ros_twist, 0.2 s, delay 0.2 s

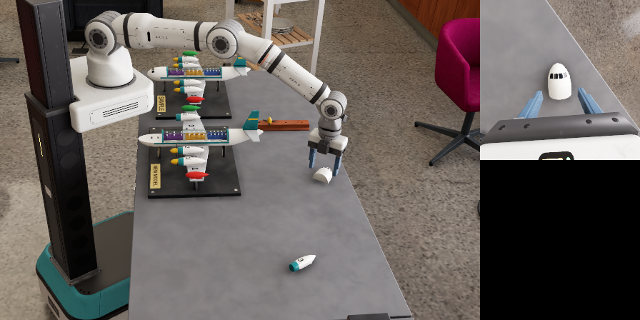R 460 -623 42, 0 0 -100, 38 -92 0, 70. Base. Camera -738 -1618 1073, 54 63 -55, 78 -62 5

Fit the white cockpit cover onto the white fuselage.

twist: {linear: {x: 0.000, y: 0.001, z: -0.023}, angular: {x: 0.01, y: 0.01, z: 0.00}}
gripper: {position: 0.030}
cmd_vel: {linear: {x: 0.000, y: 0.000}, angular: {z: 0.00}}
